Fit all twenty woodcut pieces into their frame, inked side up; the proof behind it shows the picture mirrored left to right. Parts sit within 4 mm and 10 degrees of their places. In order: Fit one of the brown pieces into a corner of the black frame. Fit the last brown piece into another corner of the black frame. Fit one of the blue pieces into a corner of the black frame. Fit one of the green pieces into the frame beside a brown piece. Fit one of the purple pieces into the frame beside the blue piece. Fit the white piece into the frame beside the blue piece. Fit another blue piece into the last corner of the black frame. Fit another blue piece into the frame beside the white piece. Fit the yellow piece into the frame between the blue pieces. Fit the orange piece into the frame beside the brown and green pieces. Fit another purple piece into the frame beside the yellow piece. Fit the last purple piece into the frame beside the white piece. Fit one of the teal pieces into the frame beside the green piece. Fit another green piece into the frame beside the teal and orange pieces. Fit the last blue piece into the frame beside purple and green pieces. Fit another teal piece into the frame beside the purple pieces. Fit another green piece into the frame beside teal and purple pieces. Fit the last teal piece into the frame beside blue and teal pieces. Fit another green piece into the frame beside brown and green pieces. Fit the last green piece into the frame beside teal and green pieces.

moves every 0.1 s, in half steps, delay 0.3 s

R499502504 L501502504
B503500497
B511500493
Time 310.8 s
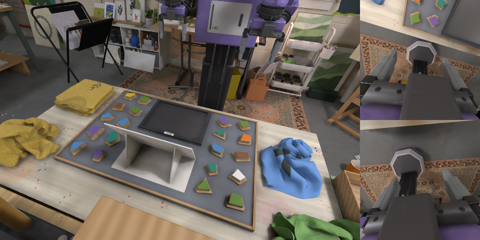C542 R496573467500600501402500521094e441525533 L572567402500600500402500522094e623489471

R499500504 B524500488
B538499485
B551499482
B559499480
B564499479
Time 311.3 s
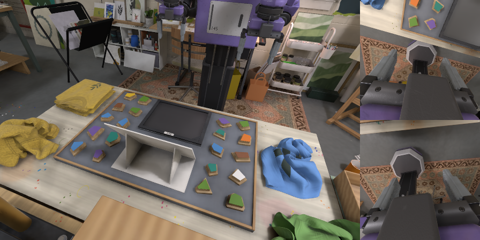C542 R493573462500600501403500524094e439525528 L566566395500600499403500525094e619489461

B567499476
B567499476
B563499477
B557499478
B548499481
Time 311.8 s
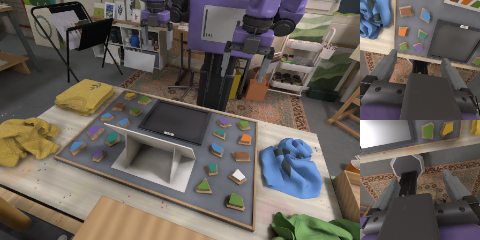C542 R478573436500600501405500532094e430525508 L546567363500600500405500532094e604489426

B538499486
B526500491
B513500497
hold
hold
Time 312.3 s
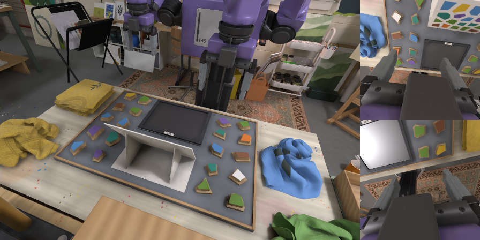C542 R466573420501600501407500538094e423524492 L529567344500600500407500538094e589491399

hold
hold
hold
hold
hold
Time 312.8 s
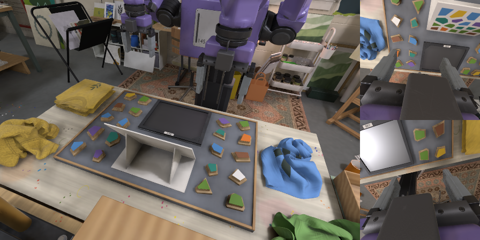C542 R466573421500600501407500538094e423524491 L529567344500600500408500538094e589491398

hold
hold
hold
hold
R494512497500500500460 L506514499500514500467
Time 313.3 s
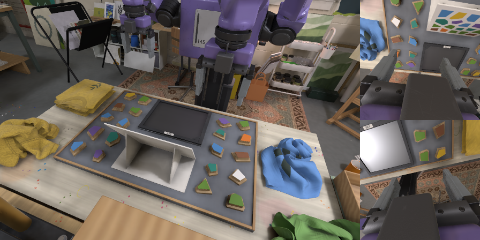C542 R466573420501600501407500538094e423524491 L529567343500600500407500538094e589491398

R486524498500500500460 L516528503500532500500
R474550495500500500465 L533556506500566500500
R461572491 L548580506500596500500
R453588488 L558598506500618500500
R450594485 L560604505500626500500e577542443
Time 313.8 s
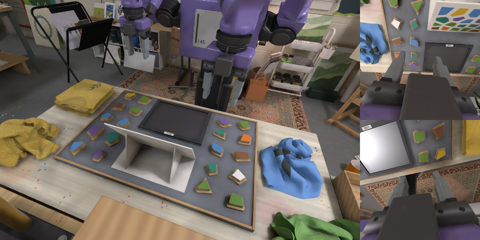C542 R464577419501600501407500538050e422526491 L531572343500600500415500553061e592492396

R449594487 L560604507500626500500e578552441
R449594487498500502500 L561604509500626500500
R449592487 L561602509500626500500
R449592487 L561604509500626500500
R449592487 L560604507500626500500e567574457
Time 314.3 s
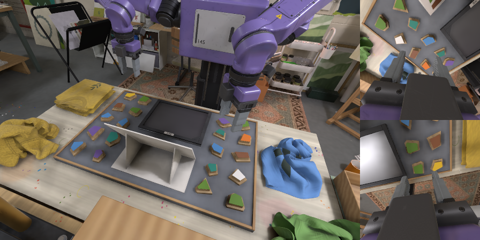C542 R453597416501600501407500538050e420535492 L544594345500600500490500600061e608501385

R449592487 L560602507500626500500e565580463
R449584487 L560594507500624500500e564578471
R453574490 L557584508498616500500e558568482
R463562491 L544570506498592500500e543556487
R474552495 L530558505498564500500
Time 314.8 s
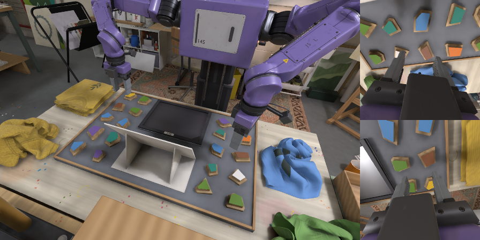C542 R442617413501600501407500538050e419540490 L557616346500600500576500565061e622517376

R486534498 L516536503500534500500
R494518499 L506518501
hold
hold
hold
